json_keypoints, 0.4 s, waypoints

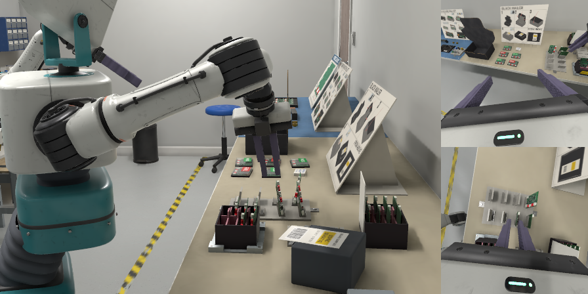R 517 -13 124, 25 26 -93, 90 -41 13, 20. L 264 387 316, 79 -5 -61, -6 -100 0, 128. Base. Camera 16 -1184 474, 30 93 -22, 95 -31 -2
{"right": {"points": [486.4, -43.6, 235.6, 498.6, -4.8, 121.0, 534.4, -21.2, 126.1]}, "left": {"points": [169.7, 392.3, 389.9, 260.0, 313.0, 316.2, 268.4, 460.8, 316.1]}, "base": [0.0, 0.0, 0.000]}

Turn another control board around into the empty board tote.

{"right": {"points": [496.7, -32.8, 222.8, 511.4, 1.3, 107.0, 546.9, -15.2, 113.4]}, "left": {"points": [169.6, 392.3, 390.1, 259.8, 312.8, 316.5, 268.4, 460.6, 316.2]}, "base": [-0.1, 0.0, 0.000]}
